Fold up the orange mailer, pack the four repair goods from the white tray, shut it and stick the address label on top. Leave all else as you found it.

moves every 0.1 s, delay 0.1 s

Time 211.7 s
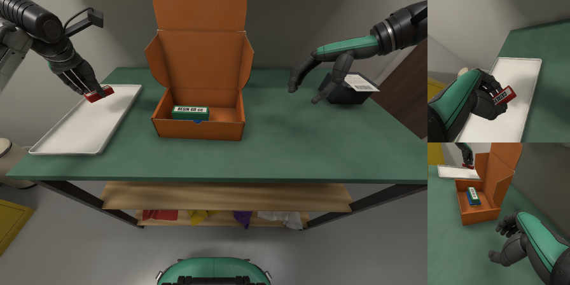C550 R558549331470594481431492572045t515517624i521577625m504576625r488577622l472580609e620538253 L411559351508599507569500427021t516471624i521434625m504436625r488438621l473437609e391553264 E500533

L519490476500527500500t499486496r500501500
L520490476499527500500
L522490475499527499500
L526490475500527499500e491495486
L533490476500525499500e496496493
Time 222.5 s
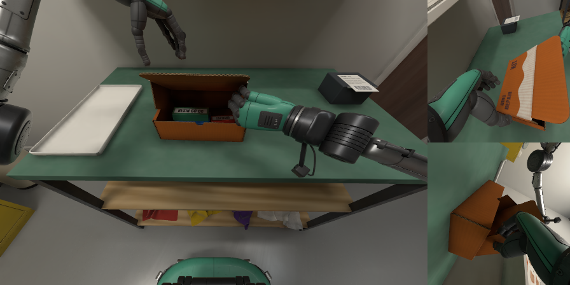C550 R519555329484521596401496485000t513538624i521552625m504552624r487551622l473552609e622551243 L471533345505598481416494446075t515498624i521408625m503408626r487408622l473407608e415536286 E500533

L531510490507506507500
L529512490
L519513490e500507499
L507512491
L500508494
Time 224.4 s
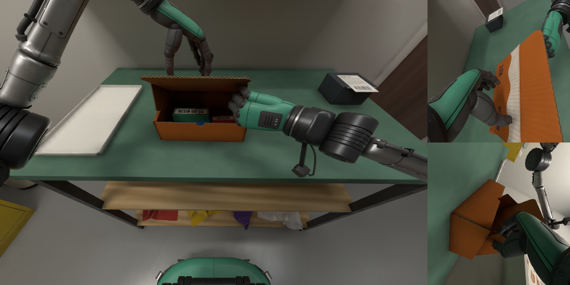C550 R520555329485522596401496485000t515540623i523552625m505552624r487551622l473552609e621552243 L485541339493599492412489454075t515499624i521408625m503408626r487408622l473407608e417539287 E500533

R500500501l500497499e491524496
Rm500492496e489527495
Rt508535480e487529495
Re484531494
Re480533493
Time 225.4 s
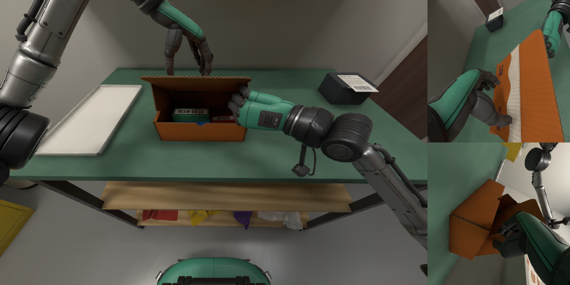C550 R520555329484523596401496485000t515540623i521553625m504552624r488551622l473551609e606581238 L486541339493599492412490453075t514499624i521408625m503408626r487408622l473407608e418539287 E500533

R501500488500499501500t500499500i500502500m500502500r500502500e500504489 Lt501499500
R503501484496491503500t501499500i500502500m500503500r500503500l500502500e518486488
R507502483491483505500t501495500i500506500m500506500r500507500l501504500e525476489 L500500500
R511499483487483506500t501488500i500511500m500512501r500513500l499517500e516485491
R513496483484486506500t500482500i500516500m500515501r500517500l500521499e507493494
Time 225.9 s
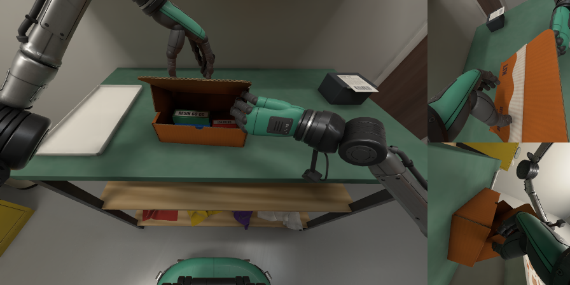C550 R520556322471528592404491473007t515535624i522557625m504556624r488555622l472556610e611577232 L486541338493599491413490451075t515498624i521408625m503408626r487408622l473407608e418539287 E500533

R524493487480491505500t500481500i499518500m500516500r500518500l502523498
R539491494476498502500t499483500i499518500m500517500r500519500l501518499
R543488498474503498500t500484500i500517500m500514500r500515500l501512500 L499506495502500497500
R537486501473506496500t500484500i500517500m500521499r500514500l500510499 L498512489505499493500
R520484501472507495500t500483500i500517500m500521499r500517499l500510497 L497516490506499490500t500501500
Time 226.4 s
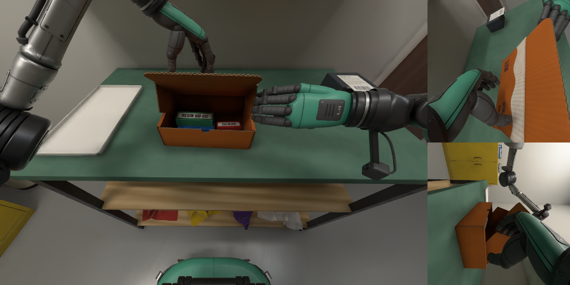C550 R535554316459558571409472470059t515509624i521584625m504582625r488584622l473587609e617569230 L486542338495600493413492451074t515498624i521408625m503408626r487408622l473407608e416541286 E500533

R504484500472507494500t500484499i500516499m500519500r500519499l500512495 L497518494505499490500
R493484499472507494500l499509496e497479539 L497521501503497493500
R484483499472508495500i500504499r500506500l499506497e484493548 L499521509501496497500t501500500
R478483499473508495500l499503498e478493551 L500519518500495499500
R476483498473508495500l500502499 L499516525500493499500
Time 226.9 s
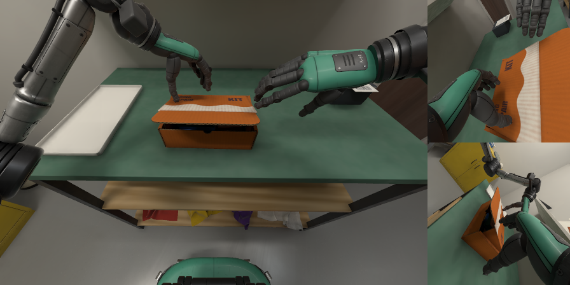C550 R538546314473590535404472498096t515488623i521605624m504606625r488607621l472602603e618555248 L486552337507600500415506448076t515499624i521408625m503408626r487408622l473407608e408551280 E500533

R471483498473508496500l500502499 L499513529501493500500
R465484498474507496500 L500509530501493500500t499498501
R458489498481505497500 L501509529497494504500
R452494499490503499500 L502511526492496510500t498497501
R450498500496502500500 L502513519487499517500t497496500
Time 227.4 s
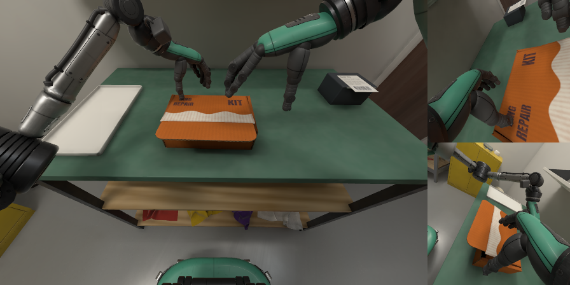C550 R520539312482598492404484521096t515488623i521604625m504606625r488607622l472605602e602548272 L486558352505600498422503438077t517501625i521408625m503408626r487408622l473407608e415550283 E500533

R450501500 L501514510484501520500t497495500
R452504500 L500509504489501515500
R455508500 Lt497495500
R458512500e478501510
R462514501 L498502500t497495500
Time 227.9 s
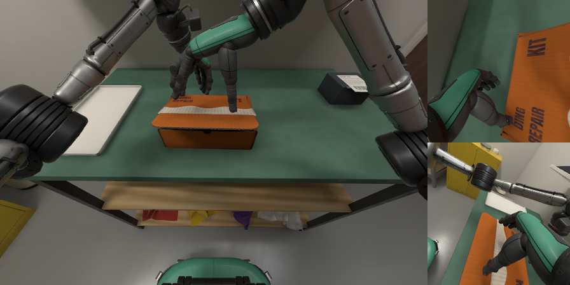C550 R494540312483598488404486524096t515488623i521604625m504606625r488607622l472605602e585547284 L485562356479595478426470440076t516500624i521408625m503408626r487408622l473407608e430539291 E500533

R476510501 Lt497495500
R491504501
R499500501501500501500
hold
hold
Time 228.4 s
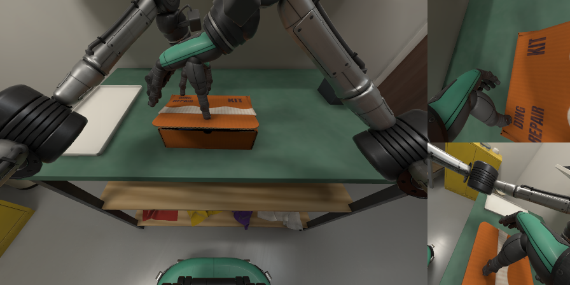C550 R483544312483598489404485524096t515487623i521604625m504606625r488607622l472605602e579547286 L485562356479595478426470440075t514498624i521408625m503408626r487408622l473407608e430539291 E500533

L501498498t499496500
R500500500 L504493495500500500500
R502499496 L512494491495501505500t501499500
R505498492t500501500 L520500487490501512500t502503500e528478506
R509498489 L516503487494500508500e512486502
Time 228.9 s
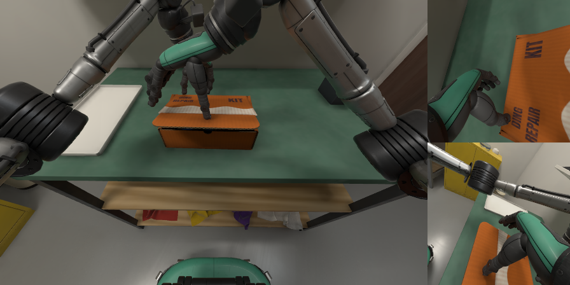C550 R483544311482598489404485523096t515487623i521604625m504606625r488607622l472605602e580547286 L487560353476594475426466441071t513495624i521408625m503408626r487408622l473407608e433537291 E500533

R510498487 L504502491503500497500t501503500
R506499487 L496502494507500491500
R505502488 L495502496507499491500
R504502493 L497503497504499495500
hold
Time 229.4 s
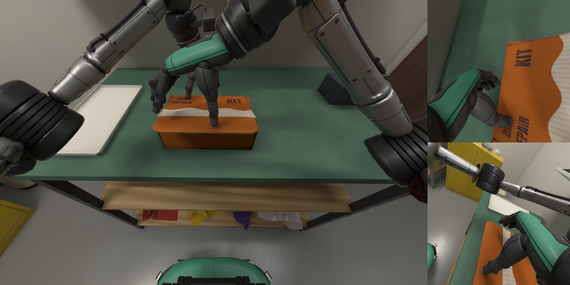C550 R488544305482598490404485523096t515488623i521604625m504606625r488607622l472605602e585549284 L491561349478595477426469441076t515499624i521408625m503408626r487408622l473407608e429538291 E500533

L499503500500500499500
R500500500
L499502500t501498501
hold
hold
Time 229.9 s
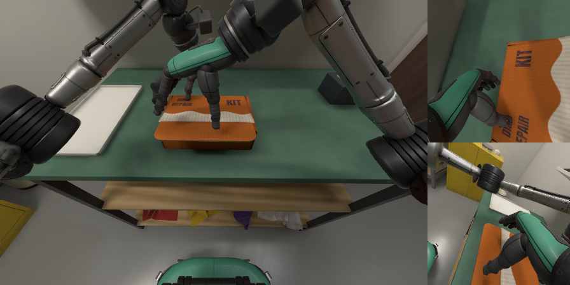C550 R488544304482598489404485523096t515488623i521604625m504606625r488607622l472605602e585549283 L490561349479595478426470440076t515499625i521408625m503408626r487408622l473407608e428539290 E500533

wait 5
R499510497 Lt500498500
R498521494500499500500
R499524495500499501500
R500523497500500502500
R501522497501500504500
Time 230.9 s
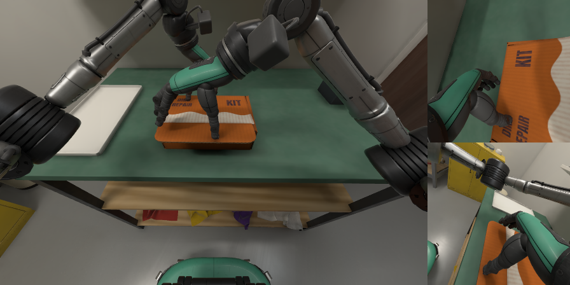C550 R488551303482598489404485523096t515488623i521604625m504606625r488607622l472605602e586553281 L490562349479595478426470440075t515498625i521408625m503408626r487408622l473407608e427539290 E500533

R502521497502501507500
R505518497502502513500 Lt500501500
R507515497503502518500
R507514497503503518500t501500500
R506512500503503517500
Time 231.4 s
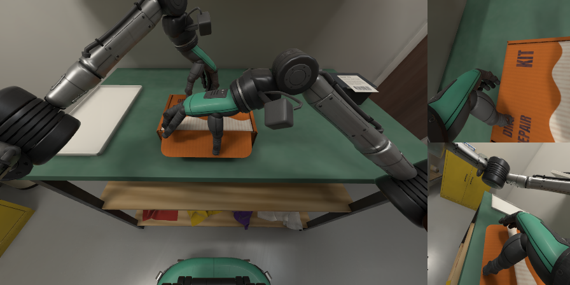C550 R489561302464593494409467524096t516487623i521604625m504606625r488607622l472605602e595564271 L490562349480595478426470440075t515498625i521408625m503408626r487408622l473407608e427539290 E500533

R506502504503502516500e516513474 L499499498497500504500
R506491508503502515500t497501499 L498496496493499508500
R505484512502501511500 L500496498492499509500
R503481515502501507500t493502500 L502497500493500508500
R504476518502501508500t491504501 L504498500493501508500i502507501
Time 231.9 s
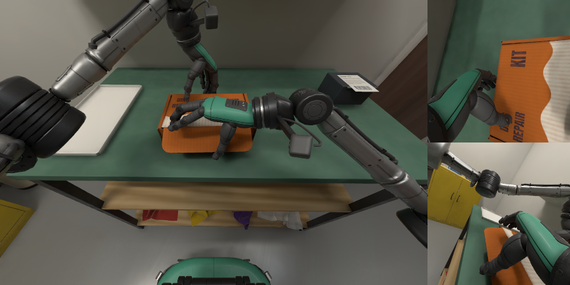C550 R491560304441581500422443525096t523486622i521604625m504606625r488607622l472605602e602571259 L489561348472591471430459441078t515498625i519403624m503408626r487408622l473407608e432536291 E500533

R505474519503501510500t487507502 L504499500494502507500i503509502e520485502
R506479519503501510500t486508502 L503500498496502504500i503511502
R505485517503500509500t484507501 L501500497i505512502
R500492515501499502500t485505500 Li506512502
R497497514500499495500t486504499 Lt500494501i503505501m501501500r500504500l500504501
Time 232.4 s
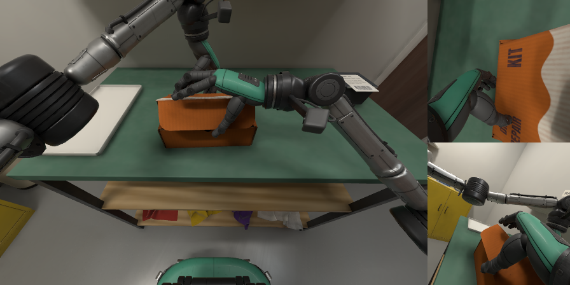C550 R493549312429571504432431525096t519490623i521604625m504606625r488607622l472605602e600572260 L490559349463586464434449445078t515500624i518406625m503408626r487408622l473407608e440530292 E500533

R497498514500499493500 Lt500486501i501505501m501503500
R498498513500498495500 Lt501478500i500508500m500505499
R499498509 Lt502473499i500511500m500506499
Rt495502500 Lt504477500i501510501m500503500r500501500
R500500503500500498500t496502500m500499500 Lt505484499i501509500m500503500r500505500l500504501
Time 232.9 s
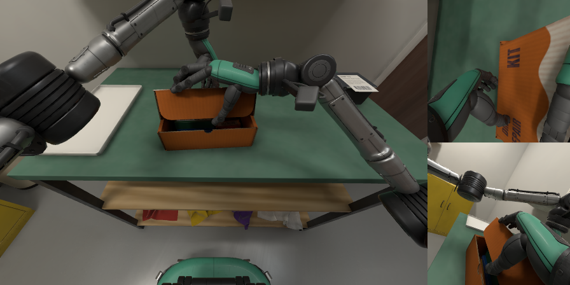C550 R492548317434575502427436524096t511492622i523605625m504607625r488607622l472605602e596570266 L490558349462585464434448446068t510494624i519409626m504413625r487412622l473411609e441529292 E500533

Ri497501499m500498500 Lt506490500m500503500r500506500l500506501
Rt497501500 Lt506494500i502507500m500502500
Rt498501500i496502499 Lt506497500i502505500m500500501
Rm500498501 Lt506498500i502504500m500499500
Rt498502500i496502499 Lt506499500m500499500
Rt498501500i495502499 Lt506499501i501503500m500499500
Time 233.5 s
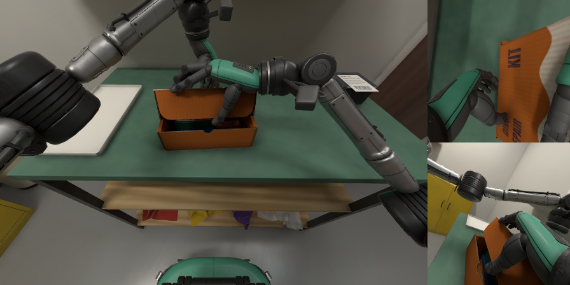C550 R492548317434575502427436524096t513491623i523605624m504607625r488607622l472605602e596569266 L490559349462585464434448446063t509491624i520410625m504416625r487418622l473417610e441529292 E500533

Rt498501500 Lt506500501m500499500
Rt498501500 Li501502500
Ri495501499 Lm500499500
Lt506501500
hold
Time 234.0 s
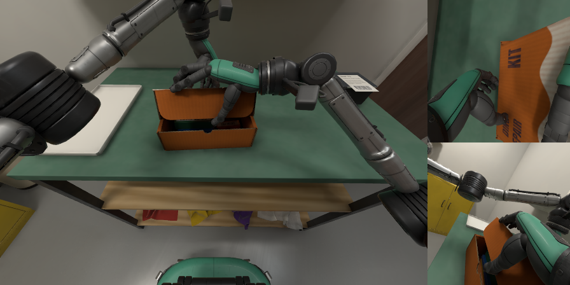C550 R492548317435576502427436524096t515492623i522606624m504607625r488607622l472605602e596569266 L490559349462585464434448446064t509491624i520410625m504415625r487418622l473417610e441529292 E500533

Lt506501501
Ri495502499
Rt497501500
Ri494502499m501498500
hold
R500500504
Rt498501500 Lt506502500
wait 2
Ri494500499
hold
Rt497500500
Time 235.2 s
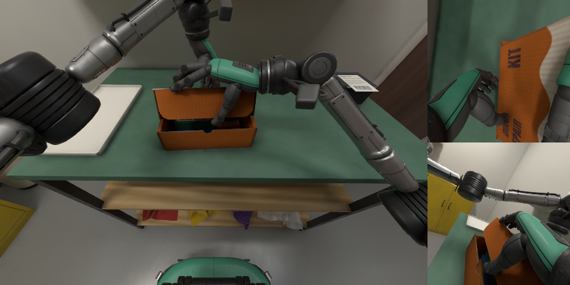C550 R492548317435576502427436523096t516492623i521606624m504607625r488607622l472605602e596569266 L490559349462585464434448446064t509492623i520410625m504415625r487418622l473417610e441529292 E500533

hold
Rt496501500i495499500
hold
Ri499497501m500501500 Lt504504501i501497500m500494500r500490500l500490498
Ri502498501
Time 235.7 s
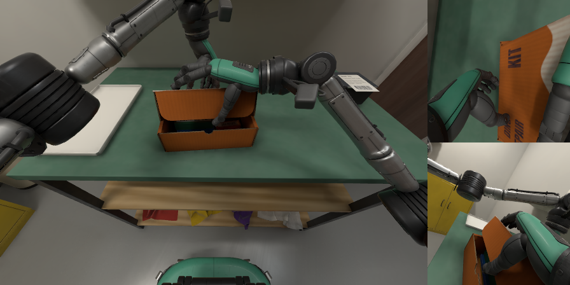C550 R492548318435576502427437525096t517490622i516608623m504605625r488607622l472605602e596569266 L490559348462585464434448446066t512494624i520412625m504415625r487418622l473417610e441529292 E500533

R499499500500500500500
Rt495502501i503498502m500501500
Ri503497502
R498501503499495494500t496503500i504497501 L497501500501496499500
R495504506498490486500 L494501500502492498500e484499498
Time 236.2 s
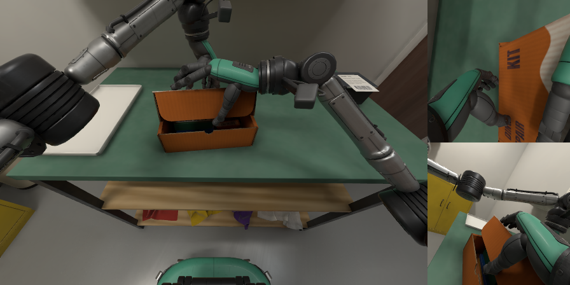C550 R492548318435576502427437525096t515489623i519607624m504606625r488607622l472605602e596569266 L490559348463586464433448446074t512498624i521409625m504409625r487408622l473407608e440530292 E500533

R492506507498490482500i503497501 L493502499503494496500e479499498
R491508504498493481500t496504501 L495502498504497495500
R493508501499496482500 L498503497505499495500
R495507500499498484500i500496501 L500503497505500495500
R495507497499498486500t493503501 L500504497503500496500
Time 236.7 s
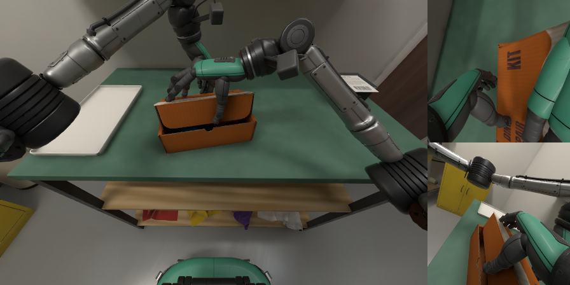C550 R490552319459591492410461517096t517490623i523609623m504606625r488607622l472605602e589559278 L488560349471590467435456437076t512499624i519408625m504409625r487408622l473407608e431531291 E500533

R496505493499497488500t492503500i499493502 L500504498502500496500t503492500i502506500m500507500r500512500l500508502
R497503487499497490500i499493502 L500503497502500497500l500511502
R498498482t491503500i500492503 L500502497502500497500
R504490478i500492503 L500501498503500496500
R510483476500499501500t500499500i500494501 L500501498503501496500
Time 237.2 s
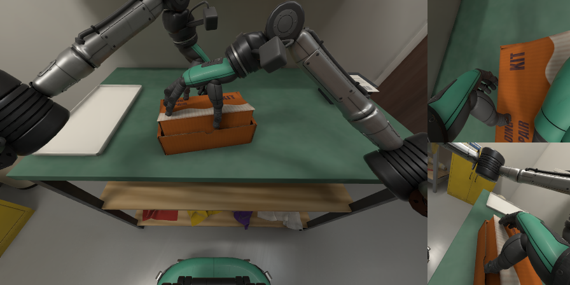C550 R489554314475596489404476516096t512492623i521601625m504606625r488607622l472605602e587555280 L488561347476593471434463435066t515495624i521412625m504415625r487419622l473417610e426534290 E500533

R520477478500500503500t504496500i500503499e521494490 L499502498503501497500
R529475482500500503500t505496500i500509498e525492487 L499503498504500497500
R523482489i500511497 L499503499503500497500
R509493496i500507498 L499502500501500498500
hold
